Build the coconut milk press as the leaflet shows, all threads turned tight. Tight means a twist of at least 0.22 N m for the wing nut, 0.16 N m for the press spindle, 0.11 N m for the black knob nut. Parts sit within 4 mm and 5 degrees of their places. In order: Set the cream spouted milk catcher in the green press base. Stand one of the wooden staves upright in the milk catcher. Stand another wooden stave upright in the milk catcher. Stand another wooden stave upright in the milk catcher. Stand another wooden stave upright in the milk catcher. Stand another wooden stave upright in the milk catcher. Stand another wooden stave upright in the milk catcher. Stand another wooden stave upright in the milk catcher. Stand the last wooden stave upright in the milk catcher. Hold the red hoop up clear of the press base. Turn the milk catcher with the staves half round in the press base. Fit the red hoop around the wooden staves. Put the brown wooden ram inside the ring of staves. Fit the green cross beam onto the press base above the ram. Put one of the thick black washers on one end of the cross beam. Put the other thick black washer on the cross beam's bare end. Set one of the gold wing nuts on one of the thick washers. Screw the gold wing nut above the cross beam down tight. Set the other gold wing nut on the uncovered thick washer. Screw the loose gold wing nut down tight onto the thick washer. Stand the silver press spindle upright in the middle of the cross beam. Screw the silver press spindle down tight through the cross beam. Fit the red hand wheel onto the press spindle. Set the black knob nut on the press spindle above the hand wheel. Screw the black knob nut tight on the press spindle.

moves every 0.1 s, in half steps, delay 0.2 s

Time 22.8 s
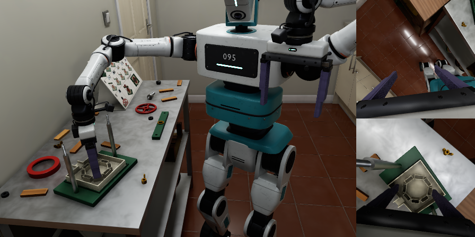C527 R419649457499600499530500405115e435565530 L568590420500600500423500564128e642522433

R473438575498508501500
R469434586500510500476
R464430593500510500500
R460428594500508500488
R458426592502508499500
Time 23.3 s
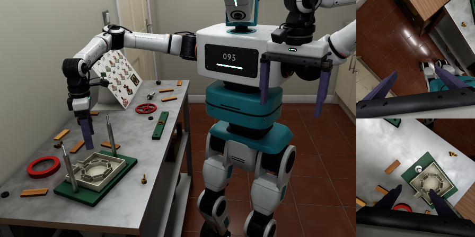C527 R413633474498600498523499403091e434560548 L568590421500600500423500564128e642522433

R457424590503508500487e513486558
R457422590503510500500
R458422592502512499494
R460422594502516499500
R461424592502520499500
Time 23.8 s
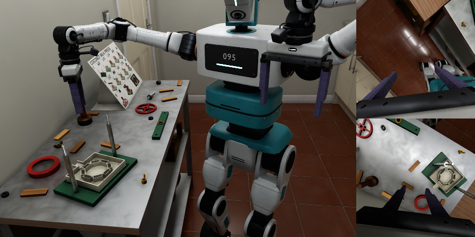C527 R401610502498600498513498401060e437557569 L568590421500600500423500564128e642522432

R468430585503522498500
R471436576504524499500
R477448564503522500500e509480508
R483460552502518499500e513470507
R489470537502514499500e511472504
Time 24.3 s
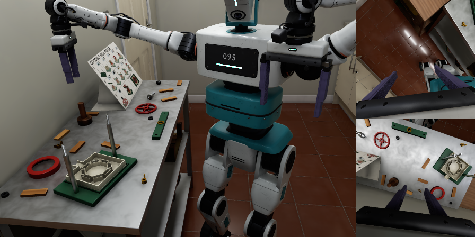C527 R392591526499600499493499400060e440555575 L568590421500600500423500564128e642522432

R493480523503510500500e508478501
R496492511e504490499
hold
hold
hold
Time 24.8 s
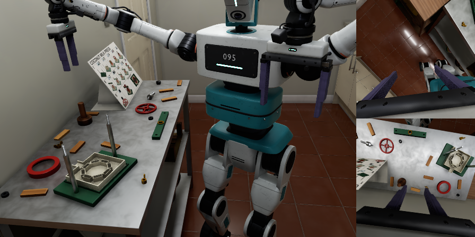C527 R389585533500600500484500401060e442550576 L568590421500600500423500564128e642522433

R493508498501500504500
R483518495501502507505
R468530495502504512500
R453542496504506517518
R443556496506508523500
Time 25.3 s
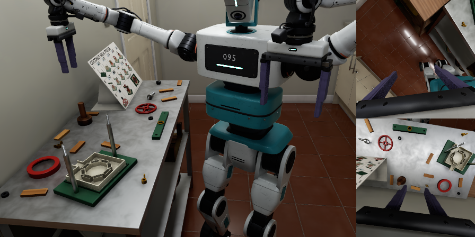C527 R385589532494600501482500402060e442552576 L568590421500600500423500564128e642522433

R436568497506508526521
R435582498506508526500
R439594500506508526505
R453604502505506522500e494550515
R464608503504506517506
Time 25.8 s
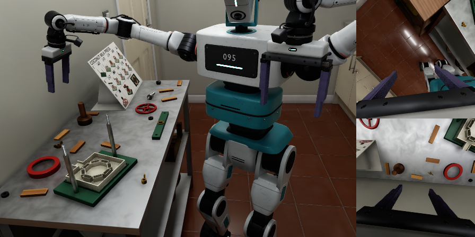C527 R370607532474596507476501403096e440557578 L568590421500600500423500564128e642522433

R475610504501504514500
R485608504500502510500
R488596504
R488584504500502503500
R487566503
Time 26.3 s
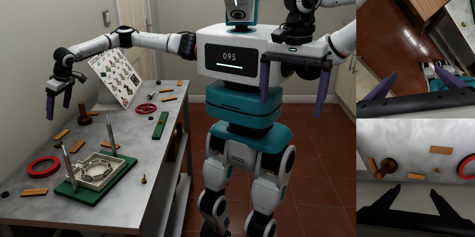C527 R362636533462592512472500404102e439568580 L568590421500600500423500564128e642522432

R487548503
R490530503
R492520503
R496510501
hold
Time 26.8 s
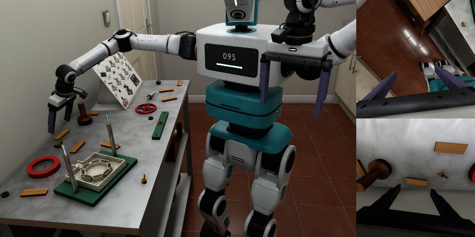C527 R359651534461592512471500404102e437571576 L568590421500600500423500564128e642522432

hold
R500506500501500502500
R500514500
R502526499
R500532500e499516498
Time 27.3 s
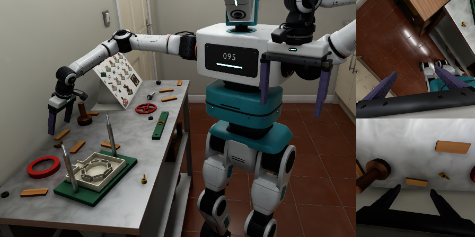C527 R359653534461591512471500404102e437571576 L568590421500600500423500564128e642522432

R501530502e500516500
R500524500e500512500
R499516498e499504496
R500510500
hold
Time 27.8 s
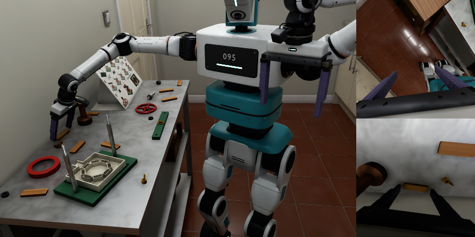C527 R359660534461591512471500404102e437574575 L568590421500600500423500564128e642522433

hold
R500500500500500500476
hold
hold
hold
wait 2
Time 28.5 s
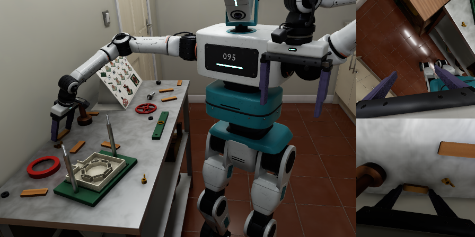C527 R359661534461591512471500404084e437574575 L568590421500600500423500564128e642522433

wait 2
R501496502
R504490502500498500500
R514482504500492497500
R527476504499486493500
R542470508500482490500
R556468509498478491500
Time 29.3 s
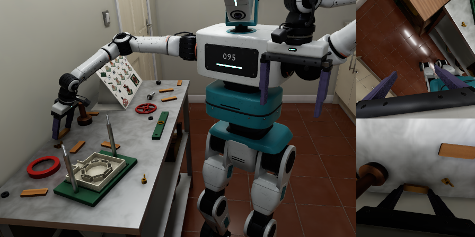C527 R360659534461591511474501404084e438574577 L568590421500600500423500564128e642522433

R570476508499472493500
R578488505499466496500
R577500503500466500500
R570510501498468504500
R556518496498474504500
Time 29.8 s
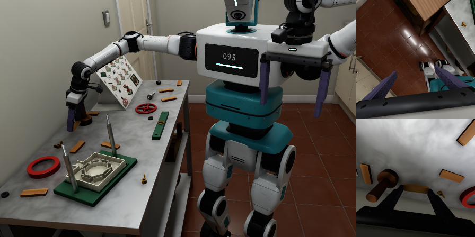C527 R379652536465594500501501400084e449578597 L568590421500600500423500564128e642522432

R540522496498480504500
R525522496498486504500
R515516496498490504500
R508508497500496503500
hold
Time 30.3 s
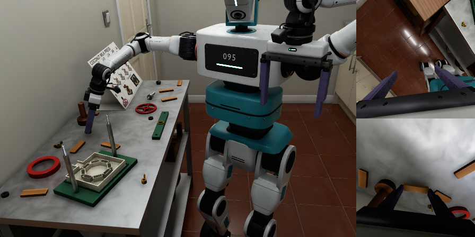C527 R391657535461592491521500402084e456581604 L568590421500600500423500564128e642522433

hold
hold
R498504501
R500508500
R500512500
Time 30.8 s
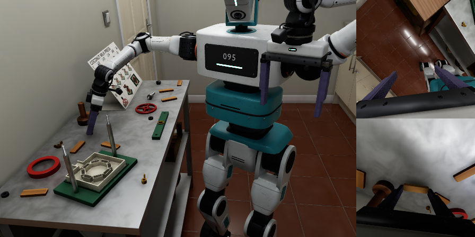C527 R391658535460591491522500403084e456581604 L568590421500600500423500564128e642522433

R500514500e502510499
R498512501e501508502
R498508501
hold
hold
